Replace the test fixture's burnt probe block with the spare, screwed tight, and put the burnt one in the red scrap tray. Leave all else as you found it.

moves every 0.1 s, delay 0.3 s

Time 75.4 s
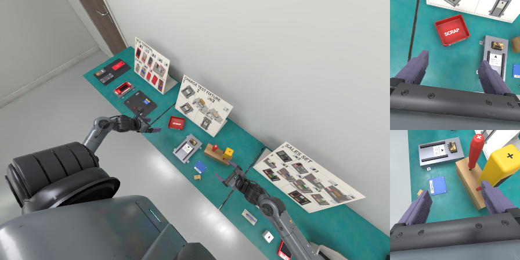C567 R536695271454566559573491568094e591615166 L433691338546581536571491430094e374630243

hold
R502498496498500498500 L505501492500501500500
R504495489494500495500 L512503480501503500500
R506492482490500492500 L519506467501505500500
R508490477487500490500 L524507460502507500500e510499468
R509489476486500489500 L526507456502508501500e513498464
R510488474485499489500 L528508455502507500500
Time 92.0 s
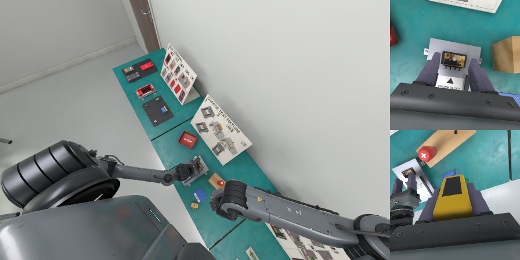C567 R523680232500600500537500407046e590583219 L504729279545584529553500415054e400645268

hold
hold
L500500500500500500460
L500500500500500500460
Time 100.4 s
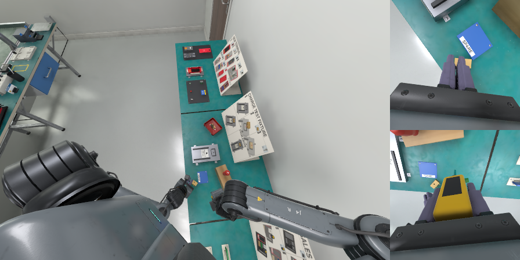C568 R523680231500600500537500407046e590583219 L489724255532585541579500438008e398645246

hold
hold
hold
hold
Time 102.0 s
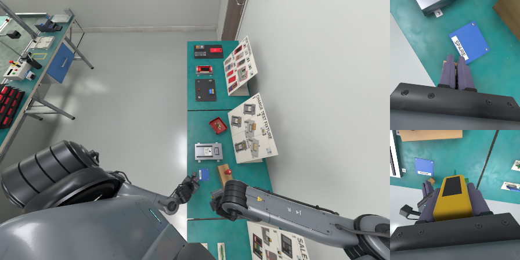C567 R523680232500600500537500407046e590583219 L499733259532586540579500438008e407648250

hold
hold
L500503501
L500505500
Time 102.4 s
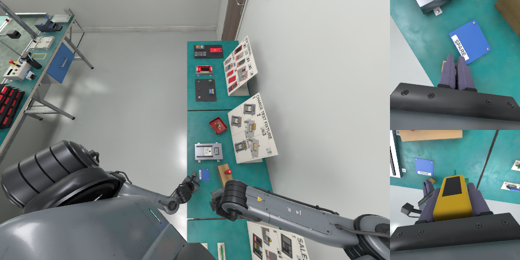C567 R523680232500600500537500407046e590583219 L499734259532586540578500438008e407648249

L500505500
L500504500500500500540
L500502500500500500540
L500501500500500500540
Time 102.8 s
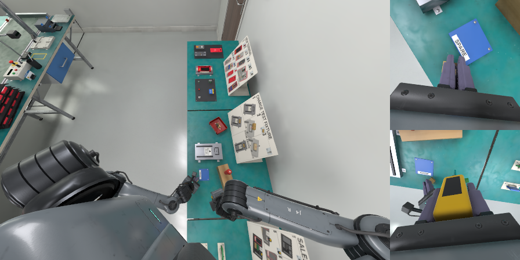C567 R523680232500600500537500407046e590583218 L499736259532586540579500438008e408649249

L500500500500500500540
L500500500500500500536
hold
hold
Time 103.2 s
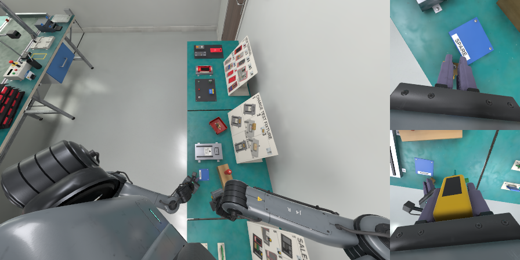C567 R523680232500600500537500407046e590583219 L499737259532586541579500438027e408649249

hold
hold
L499504499
L498507498
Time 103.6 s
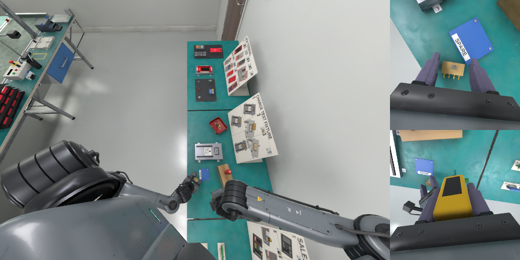C567 R523680232500600500537500407046e590583219 L499737259532586541579500438056e408649249

L499506498
L500504499
hold
L500501500
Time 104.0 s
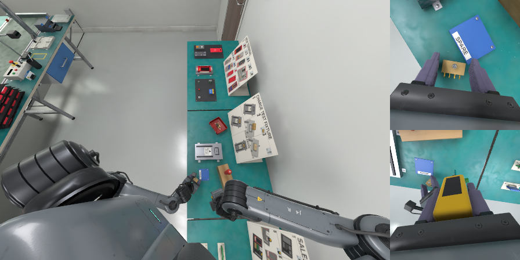C567 R523680232500600500537500407046e590583219 L498739259532586541579500438056e408649249

L500500500500500500460
L500500500500500500460
L500500500500500500460
L500500500500500500460
